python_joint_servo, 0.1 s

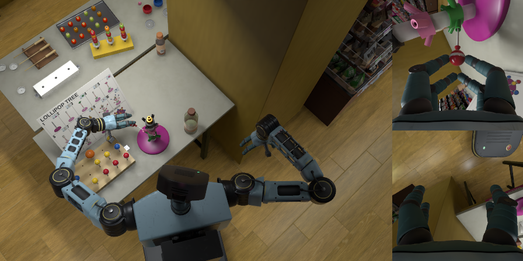R joints 70 114 -63 139 102 -90 -64, 276 -385 243, 0 0 -100, 0 100 0, 112, tips 19 -66 131, 19 66 131, -19 66 131, -19 -66 131. L joints 69 45 -94 67 -22 52 62, 569 124 124, 14 -89 -42, 24 45 -86, 23, tips 18 19 130, 19 -21 131, -19 -7 127, -19 7 126. Torso joints 636. Base. Camera -233 54 1897, 36 -11 -93, -24 -97 3
right.servo_j([1.225, 1.997, -1.102, 2.427, 1.778, -1.563, -1.109])
right.gripper.move(0.112)
right.move_thumb(0.019, -0.066, 0.131)
right.move_index(0.019, 0.066, 0.131)
right.move_middle(-0.019, 0.066, 0.131)
right.move_ring(-0.019, -0.066, 0.131)
left.servo_j([1.203, 0.782, -1.632, 1.165, -0.380, 0.906, 1.086])
left.gripper.move(0.023)
left.move_thumb(0.018, 0.019, 0.130)
left.move_index(0.019, -0.021, 0.131)
left.move_middle(-0.019, -0.007, 0.127)
left.move_ring(-0.019, 0.007, 0.126)
torso.move(0.636)
base.move(0.000, 0.000, 0.000)

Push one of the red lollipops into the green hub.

right.servo_j([1.225, 1.996, -1.102, 2.427, 1.778, -1.563, -1.108])
left.servo_j([1.204, 0.783, -1.631, 1.167, -0.380, 0.904, 1.085])
left.gripper.move(0.040)
left.move_thumb(0.019, 0.029, 0.130)
left.move_index(0.019, -0.029, 0.131)
left.move_middle(-0.019, -0.022, 0.130)
left.move_ring(-0.019, 0.021, 0.129)
base.move(0.000, 0.000, 0.001)
